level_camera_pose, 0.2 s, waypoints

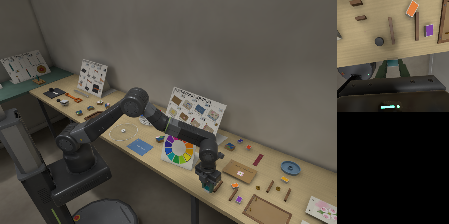R 122 858 693, 1 100 0, 71 -1 -70, 31. Base. Camera 928, -4 53 85, 100 7 0
R530714423501600500571499430031 B500500500

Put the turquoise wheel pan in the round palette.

R519714432500600500561500420000
